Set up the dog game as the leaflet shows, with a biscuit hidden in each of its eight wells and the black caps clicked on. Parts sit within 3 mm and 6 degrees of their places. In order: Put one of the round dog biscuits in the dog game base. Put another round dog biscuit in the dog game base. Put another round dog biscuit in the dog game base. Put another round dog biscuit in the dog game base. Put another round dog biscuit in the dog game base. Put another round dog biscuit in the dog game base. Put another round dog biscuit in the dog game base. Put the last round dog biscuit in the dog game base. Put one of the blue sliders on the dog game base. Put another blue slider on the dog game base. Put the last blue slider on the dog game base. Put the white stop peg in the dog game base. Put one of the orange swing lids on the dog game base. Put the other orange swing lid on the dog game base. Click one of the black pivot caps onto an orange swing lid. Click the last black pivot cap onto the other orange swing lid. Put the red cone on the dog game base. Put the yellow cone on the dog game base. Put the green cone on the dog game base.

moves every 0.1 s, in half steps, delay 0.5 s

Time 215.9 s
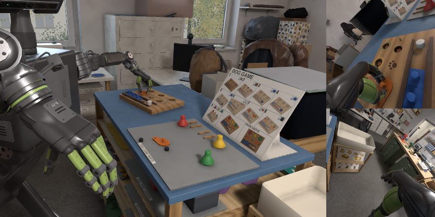C521 R469566342500600500597500475096t515488623i521606624m504606625r487607622l472604602e399563307 L473618630500600500400500501021t515471624i524436625m506435625r490459561l479461554e410564570

L522490397500520500500r500500502l500500502
L523494392500522500500r500500502l500500502
L525498392500522500500
L525500392498520501500r500501501
L525500392498520501500
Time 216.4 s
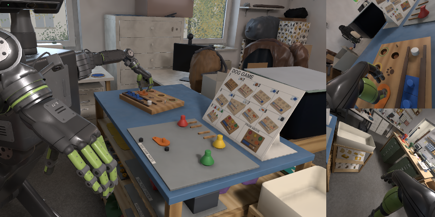C521 R469566342500600500597500475096t515488623i521606624m504606625r487607622l472604602e399563307 L475613619500600500400500508021t515471624i524435625m506435625r490459563l479461557e402563569

L523498394498520501500
L523498394498520501500e495504497
L523500392498522501500
L525500394499522498500
L525500394500520500500
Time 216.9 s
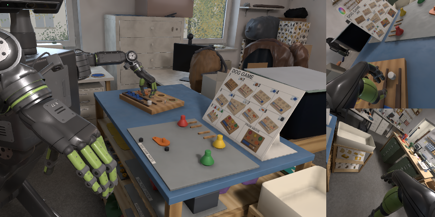C521 R469566342500600500597500475096t515488623i521606624m504606625r487607622l472604602e399563307 L482612590500600501404500527021t515471624i524435625m506435625r490460566l479461559e393563566

L523498394498520501500
L523498394498520501500e528500510
L523498394500520500500
L523498394500520500500
L523500394498520501500
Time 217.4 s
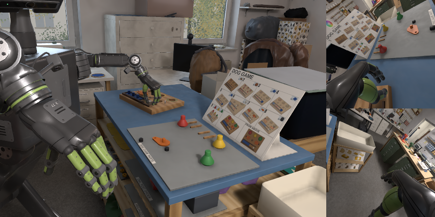C521 R469566342500600500597500475096t515488623i521606624m504606625r487607622l472604602e398563307 L489612560500600501411500546021t515471624i524435625m506435625r490460566l479461559e395561567

L523500394497520499500
L523498394499520498500e574490508
L524498396500522500500e585490505
L524498396500520500500e596490497
L523498394500520500500
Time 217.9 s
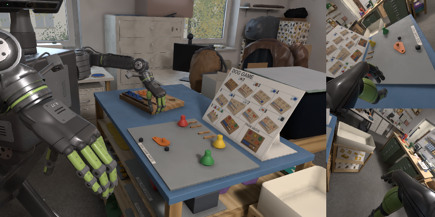C521 R469566342500600500597500475096t515488623i521606624m504606625r487607622l472604602e398563307 L495612531499600500422499562021t515471624i524435625m506435625r490460566l479461559e407559571

L521500401499520498500
L519502412497518499500
L511508440498512501500
L504514467
L500510487499502498500
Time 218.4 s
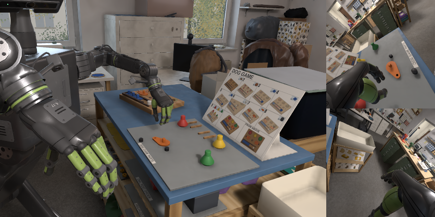C521 R470566342500600500597500475096t515488623i521606624m504606625r487607622l472604602e398563307 L502612502499600501435499576021t515471624i524435625m506435625r490460566l479461559e432555571

L499502498
hold
hold
hold
hold
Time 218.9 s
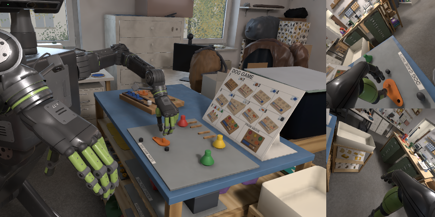C521 R470566341500600500597500475096t515488623i521606624m504606625r487607622l472604602e398563307 L505615488500600500443500582021t515471624i524435625m506435625r490460566l479461559e448553567

L499498503
L497498503
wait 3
L501508497
L503520495
L503528495
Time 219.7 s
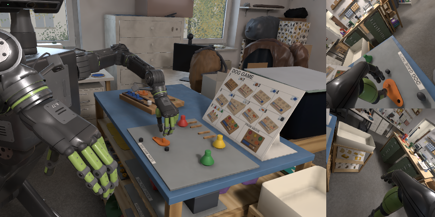C521 R470566341500600500597500475096t515488623i521606624m504606625r487607622l472604602e398563307 L505615488500600500443500582021t515471624i524435625m506435625r490460566l479461559e447553567

L501530496
L499524498
L498516501
L498506501
hold
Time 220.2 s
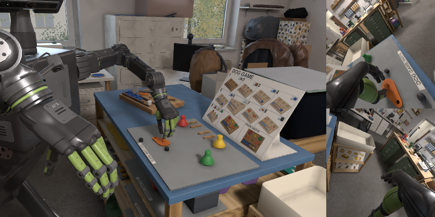C521 R470566341500600500597500475096t515488623i521606624m504606625r487607622l472604602e398563307 L506619487500600500443500582021t515471624i524435625m506435625r490460566l479461559e449553566

hold
Lt500495500i500505500m500505500
hold
Lt500495500i500505500m500505500
Lt500496500i500505500m500505500
